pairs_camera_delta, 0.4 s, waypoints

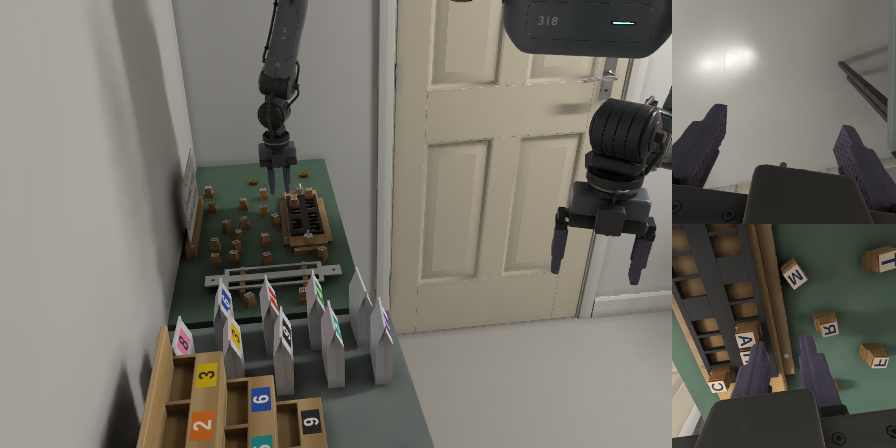R -149 -95 1602, 2 88 48, -99 9 -13, 28. L 371 63 865, 2 87 48, -95 -13 27, 94. Base. Camera 773, -2 -87 -48

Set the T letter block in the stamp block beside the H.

R: position x=-82 y=+45 z=-36 rotation rx=+0.1 ry=-4.5 rz=-2.5 | L: position x=+0 y=+0 z=+0
